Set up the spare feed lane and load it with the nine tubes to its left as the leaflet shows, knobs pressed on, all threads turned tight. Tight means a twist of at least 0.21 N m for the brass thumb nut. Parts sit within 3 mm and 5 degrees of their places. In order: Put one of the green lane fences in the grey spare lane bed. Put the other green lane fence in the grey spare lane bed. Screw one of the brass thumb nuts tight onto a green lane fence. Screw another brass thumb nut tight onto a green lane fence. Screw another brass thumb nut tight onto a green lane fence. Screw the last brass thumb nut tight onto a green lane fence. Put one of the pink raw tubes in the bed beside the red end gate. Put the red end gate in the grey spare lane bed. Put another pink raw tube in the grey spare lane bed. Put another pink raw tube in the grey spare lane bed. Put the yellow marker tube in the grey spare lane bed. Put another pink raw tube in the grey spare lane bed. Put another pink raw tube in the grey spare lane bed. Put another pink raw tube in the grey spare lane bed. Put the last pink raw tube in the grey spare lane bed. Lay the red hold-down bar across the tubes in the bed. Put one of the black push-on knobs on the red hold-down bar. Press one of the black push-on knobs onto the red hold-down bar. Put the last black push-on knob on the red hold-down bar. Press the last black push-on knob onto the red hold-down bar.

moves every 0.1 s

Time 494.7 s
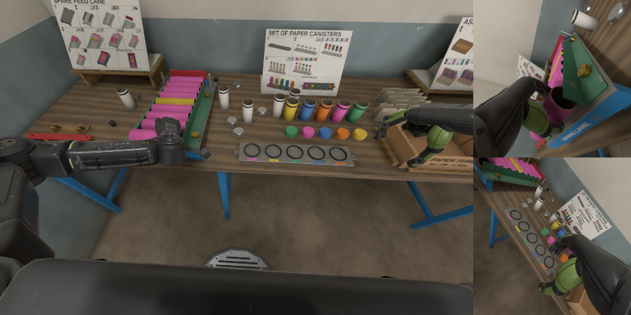C555 R592579313500600500463500593070t515504624i524589625m506590625r490540566l479539559e635554227 L439618357447579531496534406047t515489624i524427625m507426625r490458556l478459551e392570294 E503555

L499505499
L500504499
L500504498
L499505498
L499504499
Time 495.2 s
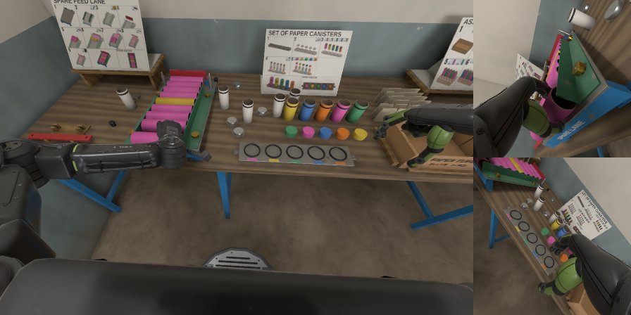C555 R592579313500600500463500593070t515504624i524589625m506590625r490540566l479539559e635554227 L439622357447579531496534406047t515489624i524427625m507426625r490458556l478459551e393572294 E503555

hold
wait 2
Lt500489499i500505499m499506498r500499500
Lt500498500i500501500m500501500r500499500
Lt500502500i500498500m500498500r500501500
Lt500503500i500496500m500496500r500501500
